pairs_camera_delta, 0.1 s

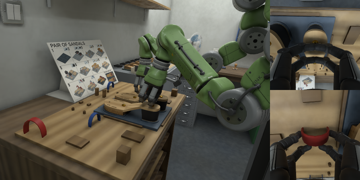R 39 10 973, -7 94 32, -46 26 -85, 60, tips 18 -37 147, 18 39 147, -18 16 143, -18 -17 143. L 48 51 707, -27 87 40, -43 27 -86, 0, tips 19 5 128, 18 -5 128, -18 -5 130, -18 5 130. Base. Camera 365, 7 -94 -33

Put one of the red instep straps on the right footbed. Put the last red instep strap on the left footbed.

R: position x=-1 y=-2 z=+0 rotation rx=+0.0 ry=+0.0 rz=+0.0 grip=-15 thumb thumb_x=+0 thumb_y=+7 thumb_z=+0 index index_x=+0 index_y=-12 index_z=-1 middle middle_x=+0 middle_y=+10 middle_z=+3 ring ring_x=+0 ring_y=-10 ring_z=+3 | L: position x=+0 y=+1 z=+0 rotation rx=+0.0 ry=-0.1 rz=+0.2 thumb thumb_x=+0 thumb_y=-7 thumb_z=-4 index index_x=+0 index_y=+12 index_z=-8 middle middle_x=+0 middle_y=+15 middle_z=-10 ring ring_x=+0 ring_y=-15 ring_z=-11 | base forward=+0 left=+0 turn_left=+0.0
